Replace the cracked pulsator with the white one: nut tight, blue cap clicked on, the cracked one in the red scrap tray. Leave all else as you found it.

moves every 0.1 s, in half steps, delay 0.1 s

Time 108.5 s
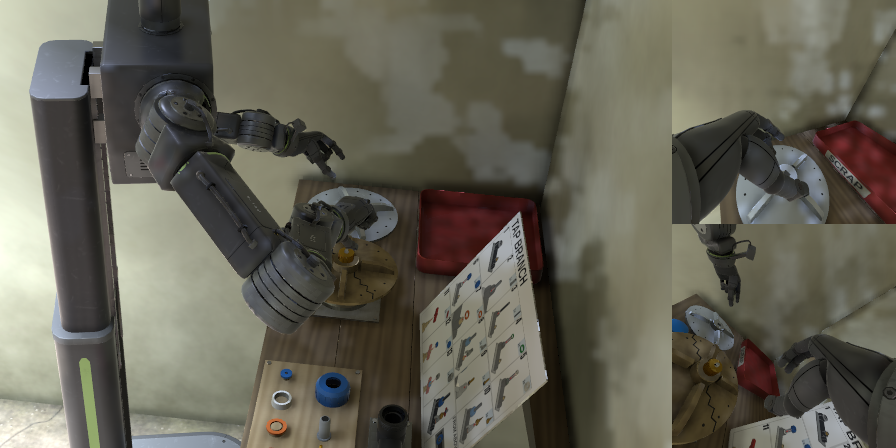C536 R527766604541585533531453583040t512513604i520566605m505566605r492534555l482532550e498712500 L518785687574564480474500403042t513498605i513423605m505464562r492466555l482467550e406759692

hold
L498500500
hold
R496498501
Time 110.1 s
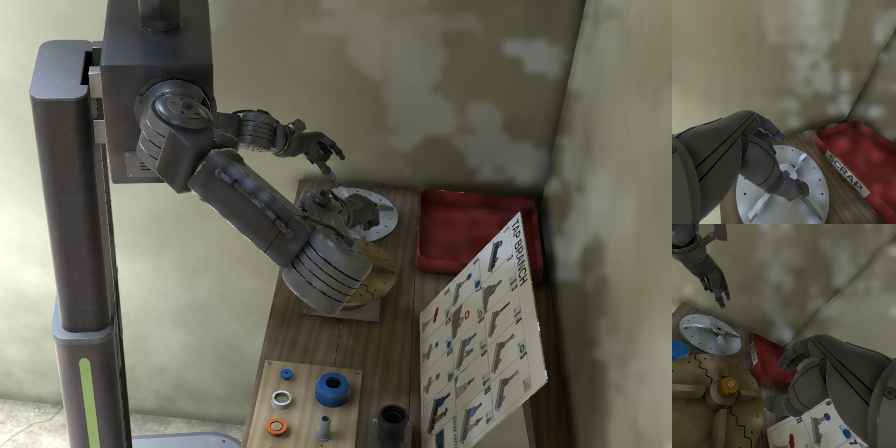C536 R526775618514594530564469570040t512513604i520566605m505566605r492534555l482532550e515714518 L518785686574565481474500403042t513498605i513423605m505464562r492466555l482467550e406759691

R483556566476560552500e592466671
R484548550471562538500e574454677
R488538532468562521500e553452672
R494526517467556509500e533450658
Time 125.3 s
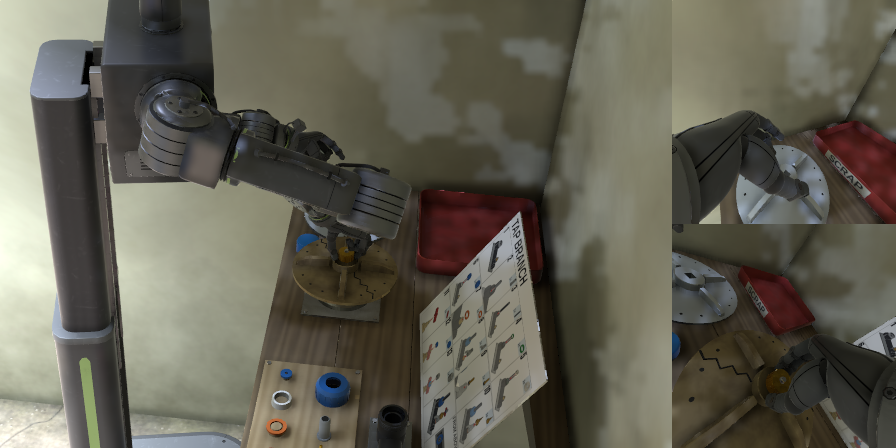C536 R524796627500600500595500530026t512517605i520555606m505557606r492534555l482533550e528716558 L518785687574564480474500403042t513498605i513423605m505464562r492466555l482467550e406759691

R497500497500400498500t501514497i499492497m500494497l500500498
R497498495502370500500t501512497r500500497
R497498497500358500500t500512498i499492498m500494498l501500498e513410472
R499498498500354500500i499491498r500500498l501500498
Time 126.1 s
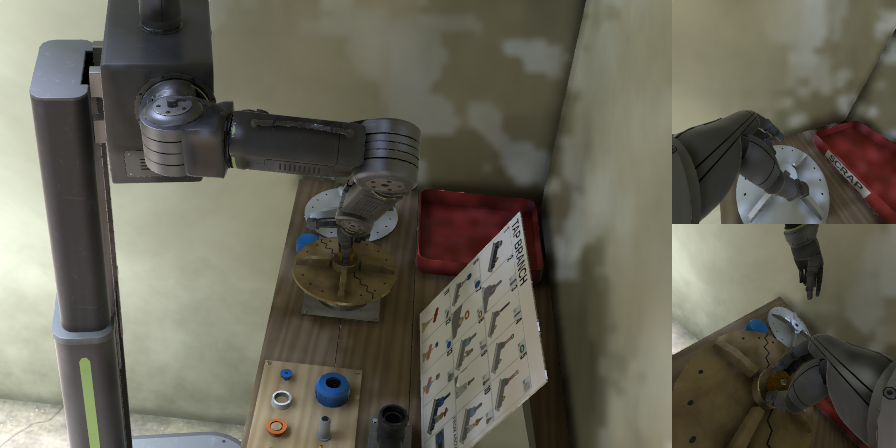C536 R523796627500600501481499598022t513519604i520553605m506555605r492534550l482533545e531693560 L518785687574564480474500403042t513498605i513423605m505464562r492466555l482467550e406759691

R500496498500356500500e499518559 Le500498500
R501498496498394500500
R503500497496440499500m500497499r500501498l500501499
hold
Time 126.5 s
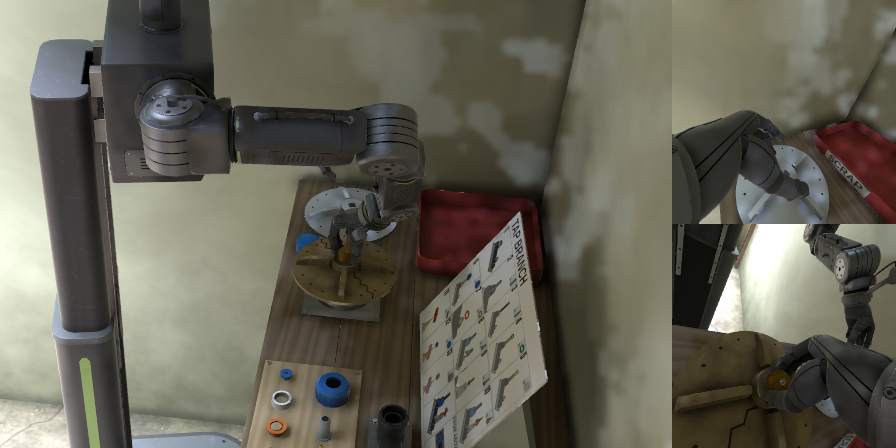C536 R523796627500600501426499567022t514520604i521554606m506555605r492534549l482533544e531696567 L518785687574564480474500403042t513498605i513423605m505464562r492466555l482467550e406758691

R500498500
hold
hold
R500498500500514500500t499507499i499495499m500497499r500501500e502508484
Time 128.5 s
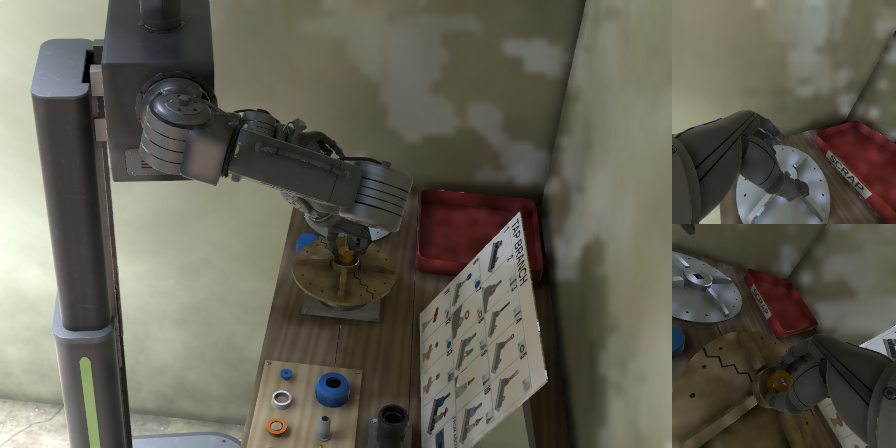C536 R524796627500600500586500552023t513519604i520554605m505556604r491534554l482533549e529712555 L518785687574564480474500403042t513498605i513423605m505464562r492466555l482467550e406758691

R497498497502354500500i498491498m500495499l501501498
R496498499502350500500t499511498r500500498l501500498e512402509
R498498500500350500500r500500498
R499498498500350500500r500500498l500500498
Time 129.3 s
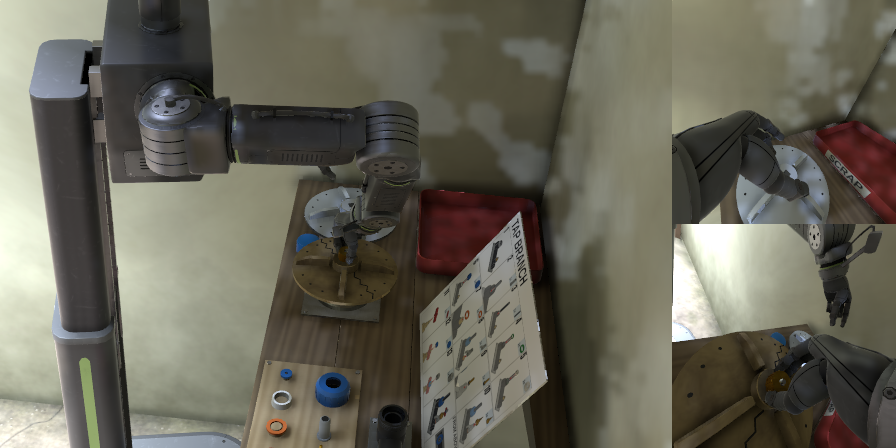C536 R523795627500600502442498582022t514518605i520552605m505553604r492534550l482533545e531694565 L518785686574564480474500403042t513498605i513423605m505464562r492466555l482467550e406759691

R503500495496478499500t499500500i500501500m500501500r500500501l500500501e501526488
R501500496498550500500t499499500i499501500m500502500
R499500498500600500500t499498500i499501500m500502500
R499498498500630500500t500497500i499502500m500503500
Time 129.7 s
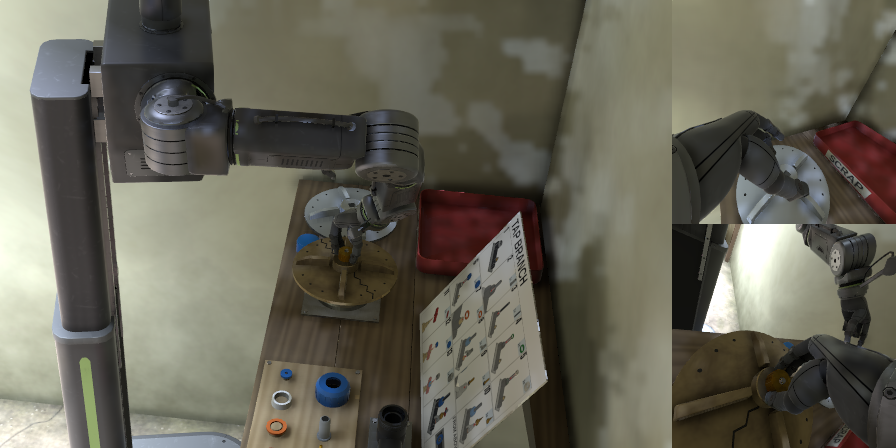C536 R523796627500600500450500586026t513517605i520555606m505556605r492534551l482533546e531695562 L517785687574564480474500403042t513498605i513423605m505464562r492466555l482467550e406759691

R499498498502642500500t500497500i500503500m500503500
R500498498502646500500e500512475
R500498498500646498500t500500499i500505499m500503500r500500502l500500501e496564456
R499500496498646500500t499503500r500501503l501499502e486620437
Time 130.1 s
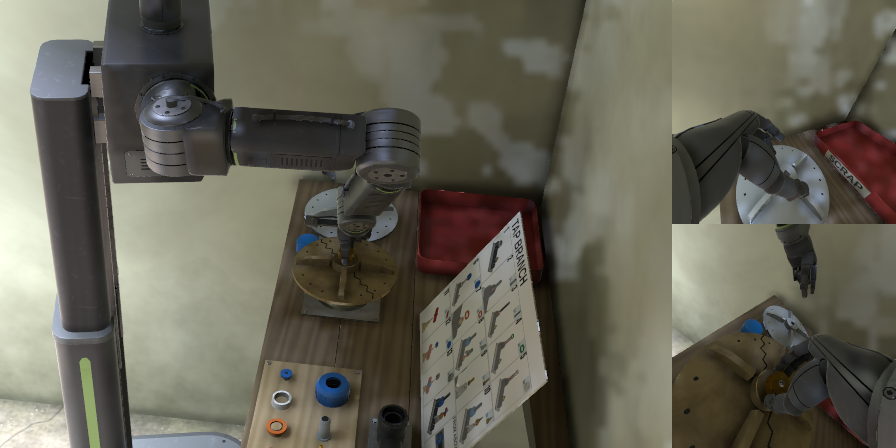C536 R524795628500600502528498596032t513514605i520559606m505559605r492534551l482533546e531696557 L518785687574564480474500403042t513498605i513423605m505464562r492466555l482467550e406758691

R496502489496646501500t499502500i500495500m500498501r500500505l500500504
R497502487496646501500i500496500m500496500
R496502491498636501500i500496500m500495500e483588547
R495500497498584500500i500496500m500495500e494534552
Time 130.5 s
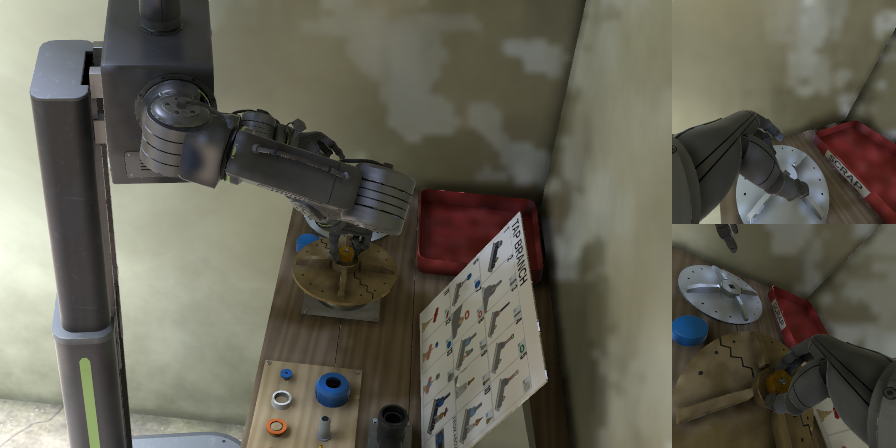C536 R524795627499600500590500544029t512516605i520557605m505557605r492534556l482533550e528716554 L518785686574565480474500403042t513498605i513423605m505464562r492466555l482467550e406759691

R496500501499520498500t500506499i500497499m500498499r500500499
R498500500499448498500t501511498i499494498m500496498r500500498l501500498
R498500500500398498500t501515497i499493498m500494497r500500497
R497498497502368500500t501511498e512422456
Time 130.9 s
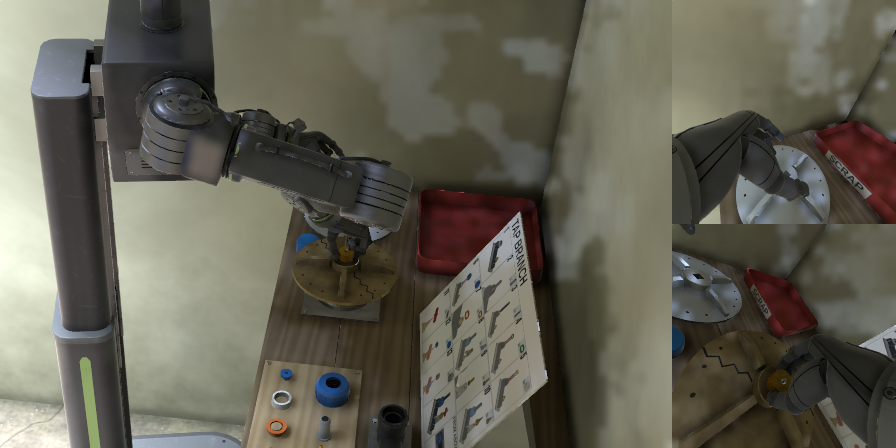C536 R524796627500600499585500552023t513520604i520555605m505556605r492534554l482533548e529712555 L518785687574564480474500403042t513498605i513423605m505464562r492466555l482467550e406758691

R496496499502356500500t500511497i499493498m500494498r500500498l501500498
R498498500500352500500r500500498
R498498500500350500500t500511498i499492498r500500498l500500498
R498496500502350500500r500500498l500500498
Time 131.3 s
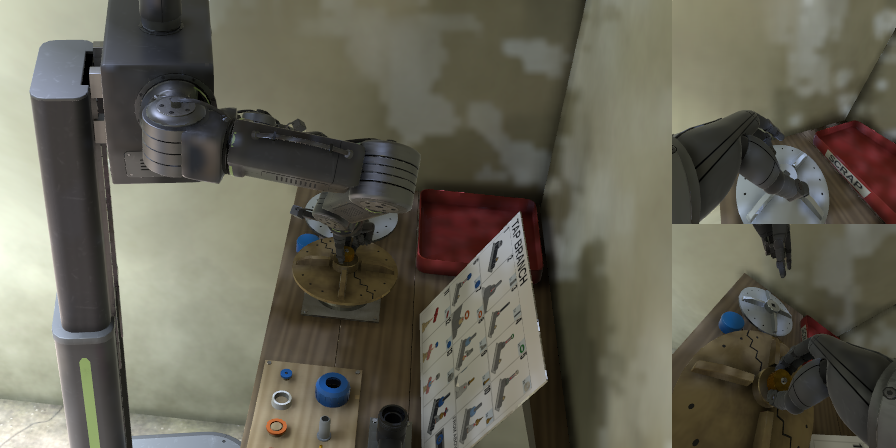C536 R523796627501600500521500598022t513520604i519554605m505555605r492534552l483533546e531698554 L518785686574564480474500403042t513498605i513423605m505464562r492466555l482467550e406759691

R499496498502350500500e503450577
R498496500502352500500t500513497i500495499r500500498l500500498e499486574 Le502500499
R499498498500362500500t500510498i500496499m500497499e498520555 Le502500499
R501498496496412499500t499504499i500499500m500499500r500501500l500501500e499530522
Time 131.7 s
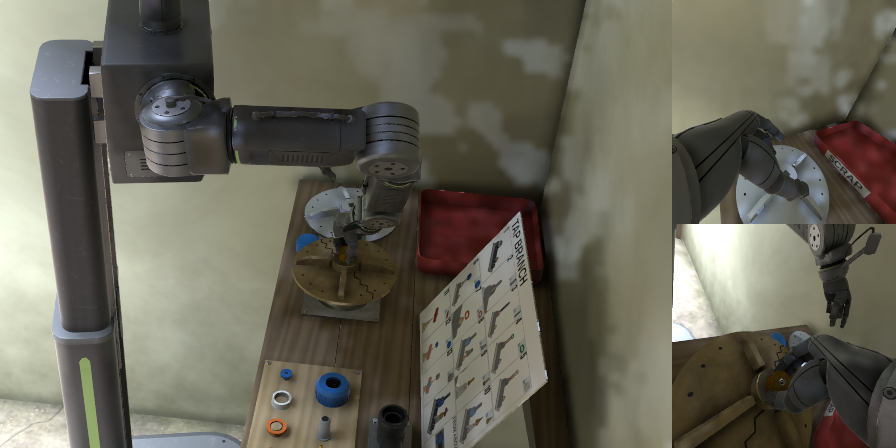C536 R523795627500600502442498582023t514518605i520553605m505554604r492533549l482533544e531694565 L518785686574564480474500403042t513498605i513423605m505464562r492466555l482467550e406759691

R501500496496478499500t499500500i499501500m500501500r500500501l500500501
R500500498498550500500t499499500i499501500m500502500e501506459
R500498498500602500500t499498500i500501500m500502500
R500498498502630500500t499497500i500502500m500503500
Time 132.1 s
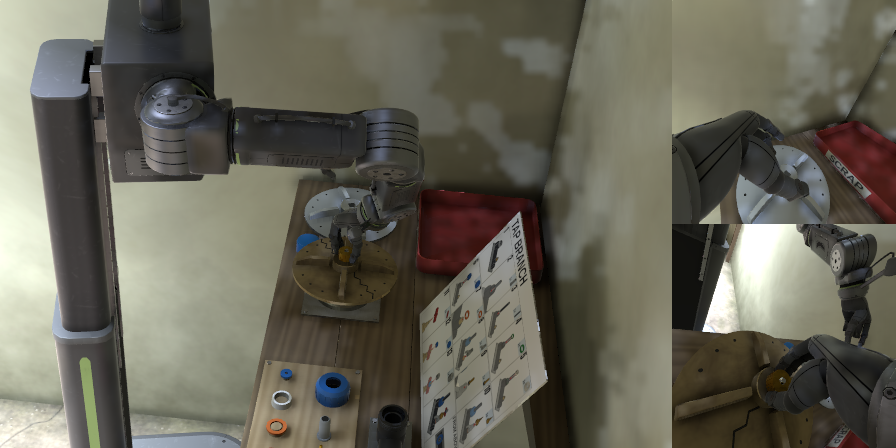C536 R523796627500600500449500586026t513517605i519556605m505556605r492533550l482533545e531695561 L517785687574564480474500403042t513498605i513423605m505464562r492466555l482467550e406759691

R500496500502642500500i500503500
R500498500502646500500e499514477
R499498498500646500500t500501500i500504500m500502500r500500502l500500501e496562456
R497502493498646500500m500502500l500499502e486620435
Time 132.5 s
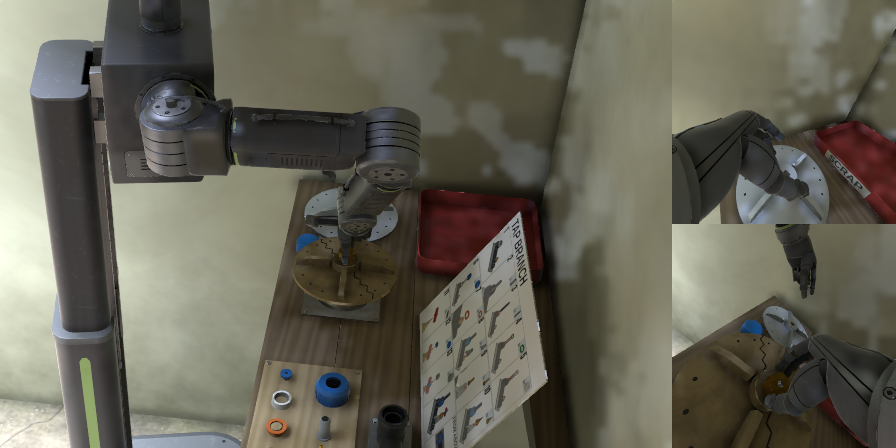C536 R524795628500600502528498596033t512513605i519559605m505559605r492533551l482533545e531695557 L518785687574564480474500403042t513498605i513423605m505464562r492466555l482467550e406758691

R496502489496646501500i500497500m500498501r500500505l500500505e478642454
R496502489496646501500i500495500m500496501e473638494
R496502491496636501500t500501500i500495500m500495500e482588549
R495500497498584500500t500501500e495532556
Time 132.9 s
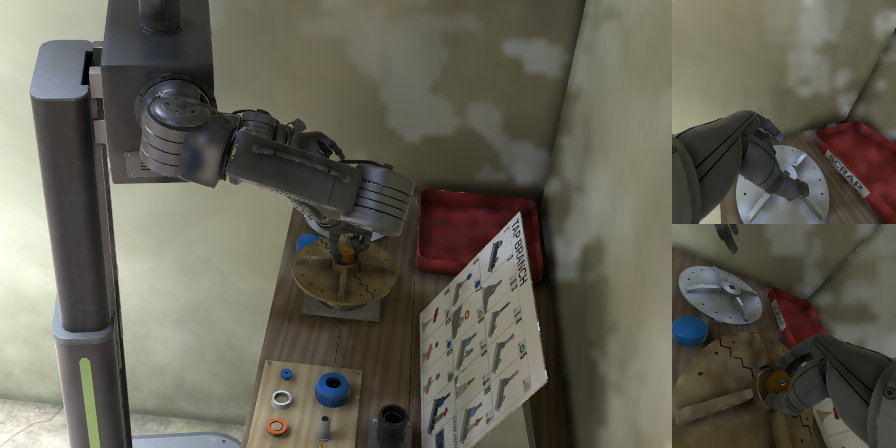C536 R524795627499600501589500545028t513516605i520557606m505557606r492533555l482533550e528716554 L518785686574565480474500403042t513498605i513423605m505464562r492466555l482467550e406759691

R496500499499520498500t500506499i500497499m500498499r499501499
R498500500500448498500t501511498i499495498m500495498r500500498l500500498
R499500498500398500500t501514497i499493498m500493497r500500497l501500498
R497498497500368500500e512422458
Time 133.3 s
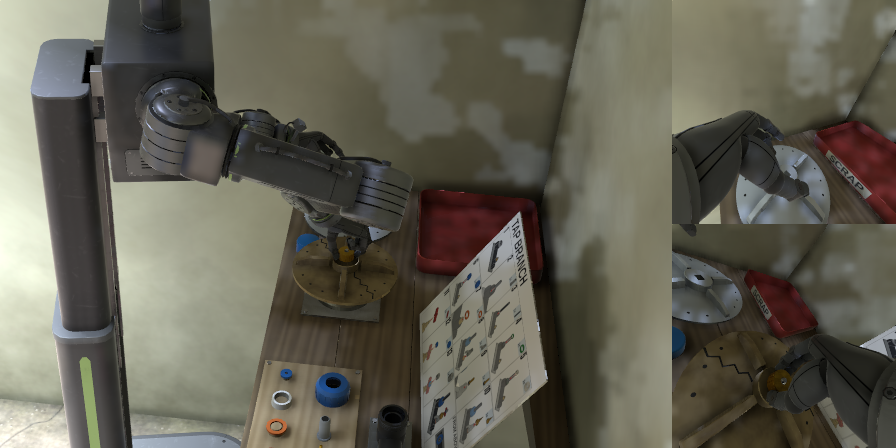C536 R524796627500600500585500552023t514520604i520555605m505556605r492533554l482533549e529712555 L518785687574564480474500403042t513498605i513423605m505464562r492466555l482467550e406759691

R497498497500356500500t500512497r500500498l501500498
R498498500500352500500t499512497i499493498m500494498r500500498e511408507
R498496500502352500500r500500498l500500498 Le503500505
R498496500502352500500r500500498l500500498
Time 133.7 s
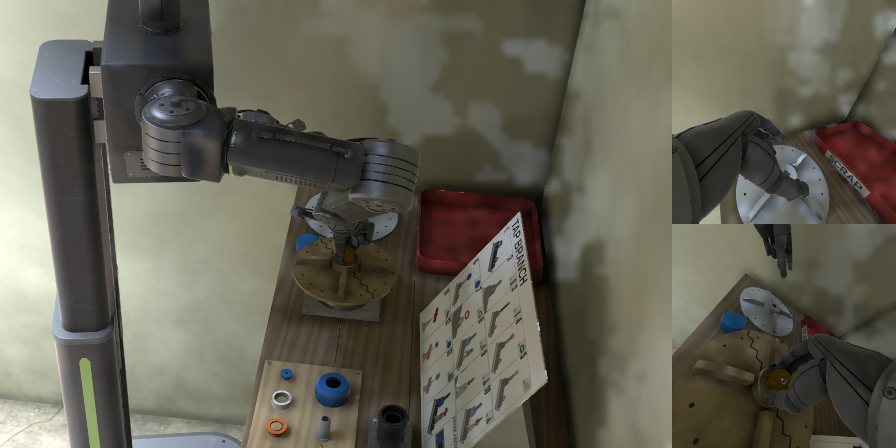C536 R523796627500600500520500598022t514520604i520554605m505555605r492533551l483533547e531698554 L518785686574564480474500403042t513498605i513423605m505464562r492466555l482467550e406758691

R500496498502352500500e503452577
R500496500500352500500i500495499r500500498l500500498e500484572
R500496500500360500500e499520557 Le501502502
R500498498498398500500
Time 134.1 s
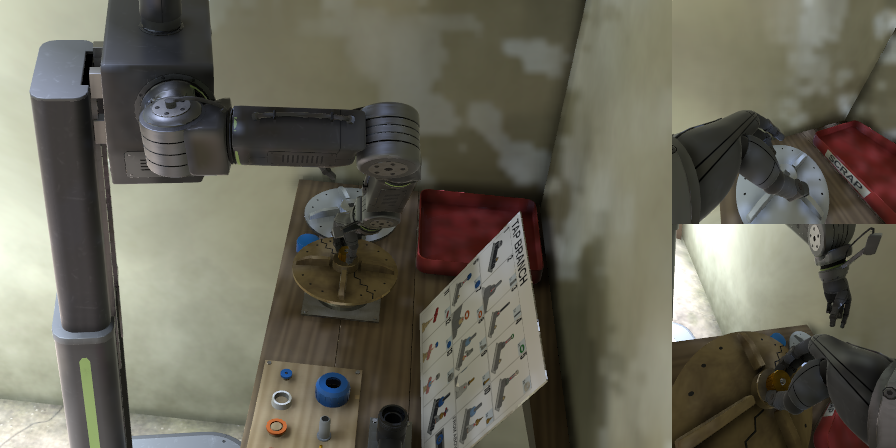C536 R523795627500600502442499581022t514519604i520554605m505554605r492533549l482533545e531694565 L518785686574564480474500403042t513498605i513423605m505464562r492466555l482467550e406759692

Rt497514497m500497499r500501499l500501499
R500498498498478500500
hold
Rm500495498r499501499l500501499
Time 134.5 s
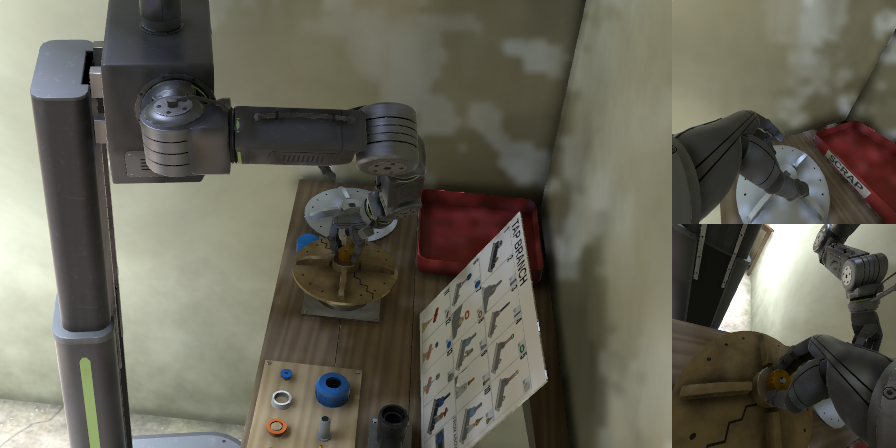C536 R523795627500600500424499565022t513520604i521555605m505556605r492534548l482534544e531696568 L517785687574564480474500403042t513498605i513423605m505464562r492466555l482467550e406759692

hold
R500498502500508500500t499506499i499497499m500497499e500504490
R500500500500522500500t500499500i500499500m500499500r501499501l500499501e502510476
R498500500500554500500t500499500i500501500m500501500e502504455
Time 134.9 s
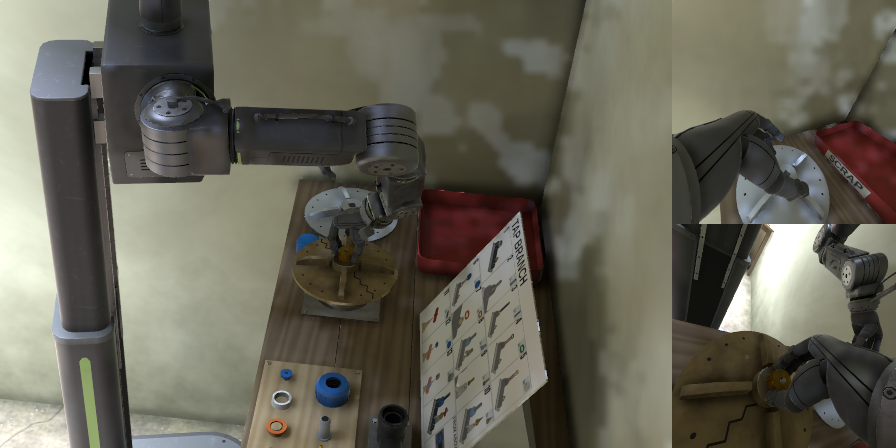C536 R523795627499600500426499568024t513519604i521555605m505556605r492535548l482535543e531696566 L518785687574564480474500403042t513498605i513423605m505464562r492466555l482467550e406759692

R498500500500592498500t500499500i500502500m500502500
R498498500500622500500t500498500i500502500m500503500
R498498500500638500500t500498500i500503500m500503500
R498496500502644500500t500497500e499492485
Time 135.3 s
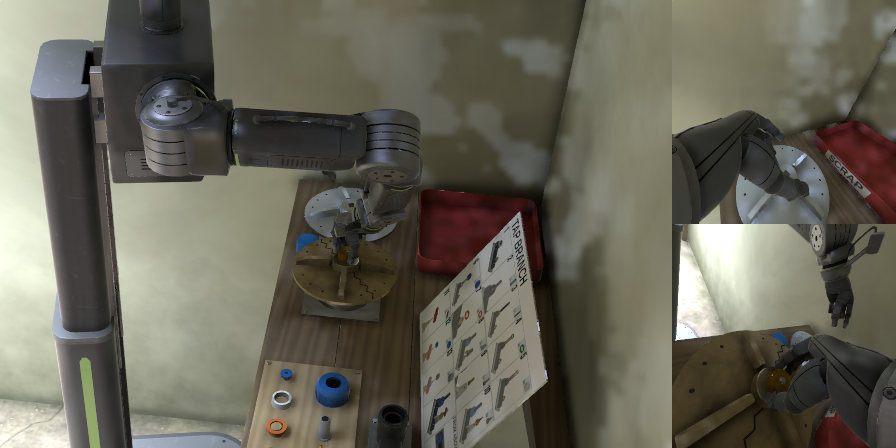C536 R523795627500600500476500597029t513517604i521558605m505559605r493534549l482534544e531693560 L518785687574564480474500403042t513498605i513423605m505464562r492466555l482467550e406758692

R499498498502646499500e498538465
R499500496500648498500e491596440
R496502491498646501500e479640438
R497502487495646503500t500502500i499495500m500495500r499500507l501499506e475640474
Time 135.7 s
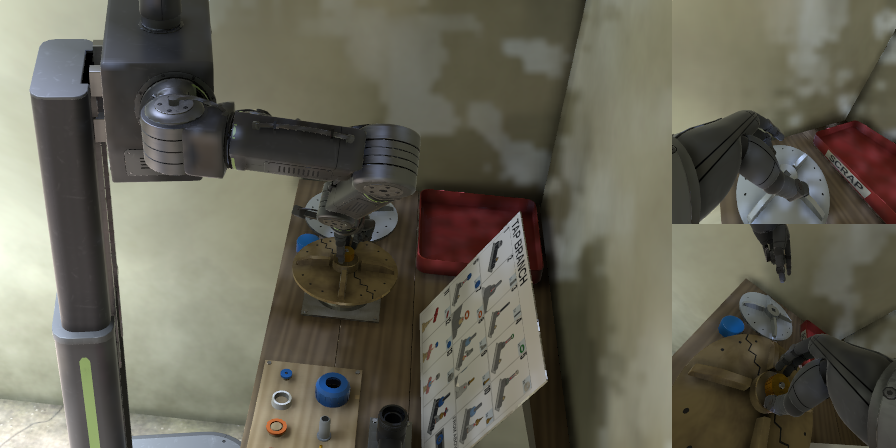C536 R524795628501600502556498583033t513514604i521559605m505560605r493534549l482534544e530704553 L517785687574564480474500403042t513498605i513423605m505464562r492466555l482467550e406758692

R496502489495646503500e476618523
R496500493496614499500i499495500m500495500e490556559
R494500499499554498500t500503500i500499500m500499500
R496500499499482498500t500508499i499497499m500497499r500500499l500500499e509468512
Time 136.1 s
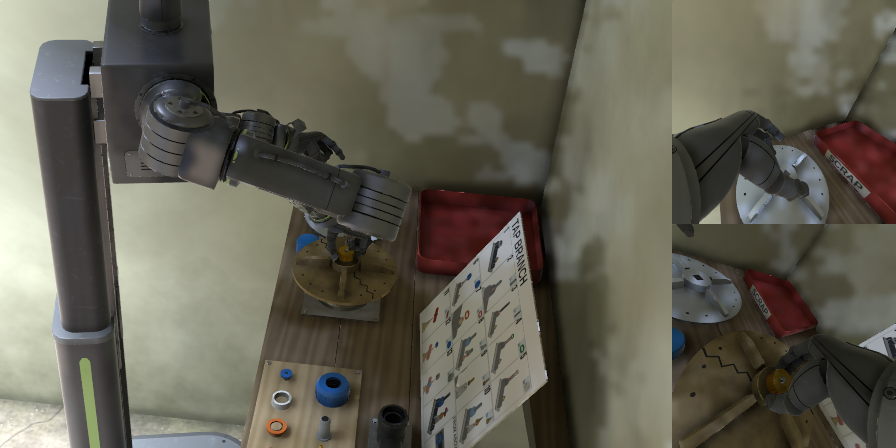C536 R524795627500600500595500531028t513516605i520556606m505557606r492534555l482533550e528716558 L518785687574564480474500403042t513498605i513423605m505464562r492466555l482467550e406758692

R497500497500420500500t501512498i499495498m500495497r500500497l500500498
R497498495500382500500t501513497i499494498m500494497
R497498497502362500500t501512497i499492498m500492497r500500498l501500498
R496498499502354500500t499511497r500500498l501500498e510410490
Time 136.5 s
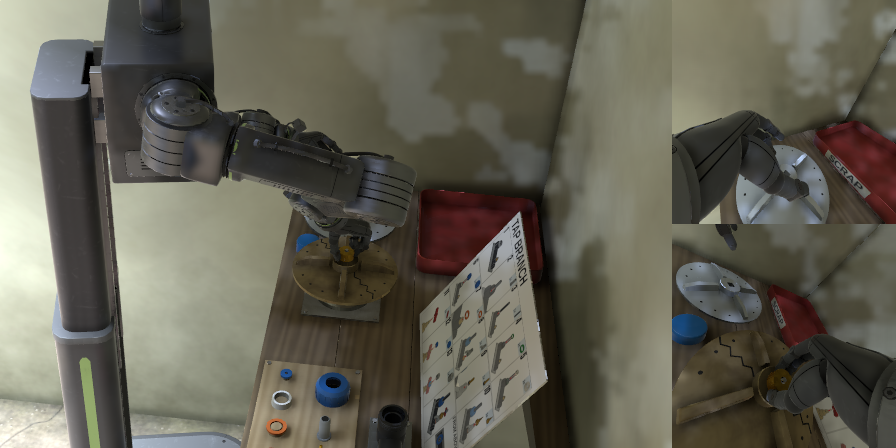C536 R523796627500600500566500575022t514521604i520555605m505556605r492534553l482533548e530707553 L518785686574564480474500403042t513498605i513423605m505464562r492466555l482467550e406759692

R498496500502352500500r500500498
R499496498500352500500m500493498r500500498l500500498
R499496498500352500500t500513497i499494498r500500498l500500498
R499496498500352500500e501468576
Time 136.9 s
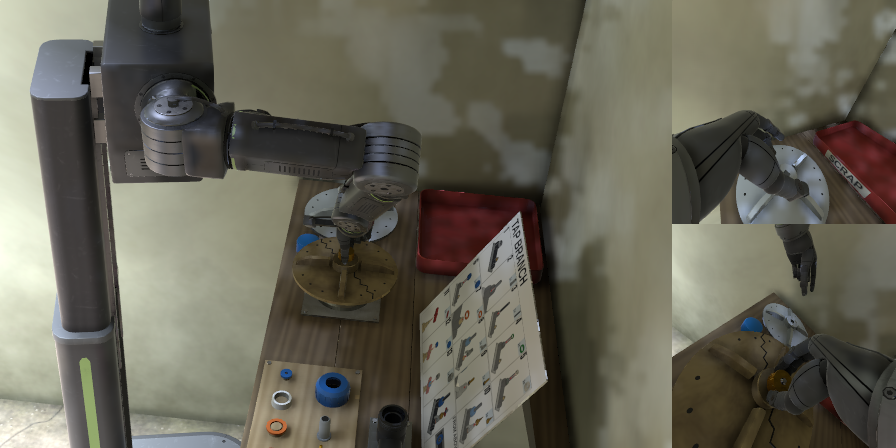C536 R523796627500600501489499599022t513519604i520553605m506555605r492533550l483533545e531694558 L518785687574564480474500403042t513498605i513423605m505464562r492466555l482467550e406758692

R498496500500352500500m499495498r500501498l500501498e500506564
R501498496498386500500t500507499i500497500m500498500r500500499l500500499e498528536 Le501502502
R501498496498444500500t499501500i500501500m500501500r500500501l500500501e500526502
R501498496498516500500t499499500i500501500m501501500e501512469
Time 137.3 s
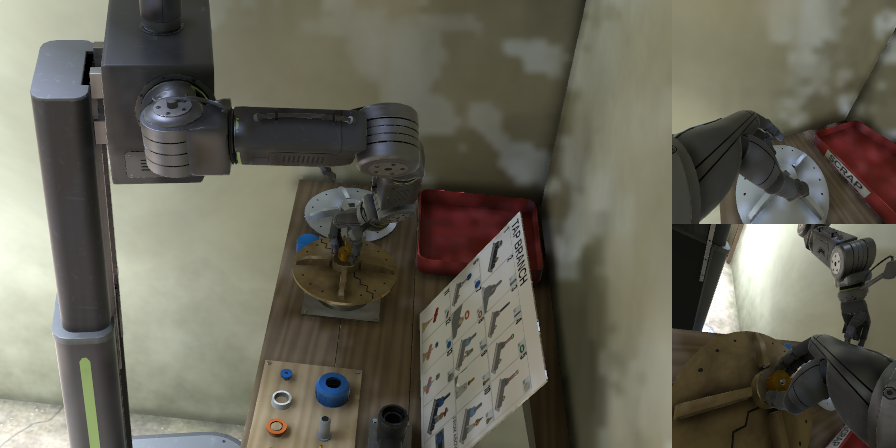C536 R523795627500600501430499571023t514519604i520555606m505555605r492533549l482533544e531695565 L518785687574564480474500403042t513498605i513423605m505464562r492466555l482467550e406759692

R498498500500580500500t499498500i500501500m500501500
R499498498500618500500t499498500i500501500m500502500
R500498498500638500500t500497500i500502500m500503500
R500498498502646500500e499494485
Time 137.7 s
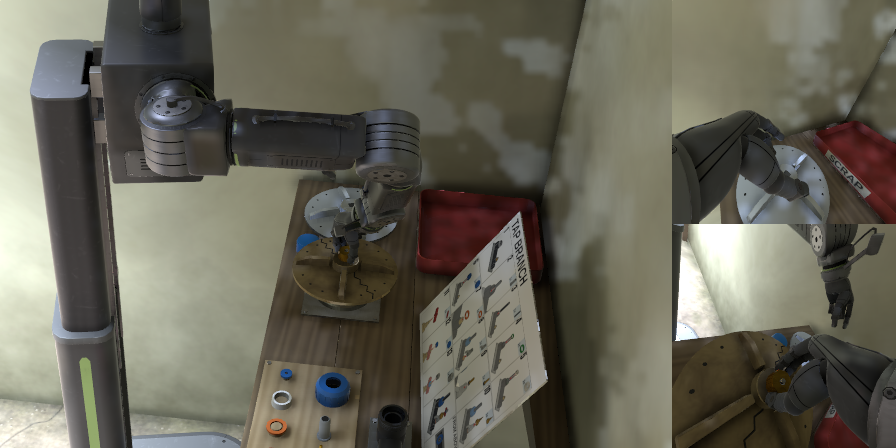C536 R523795627500600500476500597028t513516604i520556605m505558605r492533550l482533545e531693560 L518785686574564480474500403042t513498605i513423605m505464562r492466555l482467550e406759692

R500498500502648500500t500499500i500505500m500504500r500500502l500500501e498538465
R499500498500648500500t500502500l500500503e493592443
R496502491498646501500l500499502e481636440
R494502488496646501500t500502500i500495500m500495500r500500504l500500503
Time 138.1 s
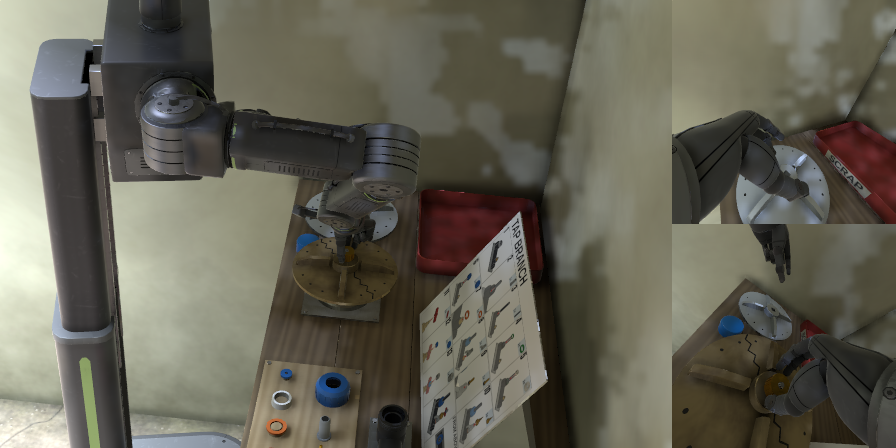C536 R524795628500600502556498583034t512515604i520561605m506561605r492533552l482533548e530703553 L517785687574564480474500403042t513498605i513423605m505464562r492466555l482467550e406758692

R496502489496646501500i500495500e477620521
R496500493496614499500i500494500m500495500e491558557
R494500499499554498500t500501500i500499500m500499500
R498500501499482498500t501506499i499497499m500497499r500501499e509468514
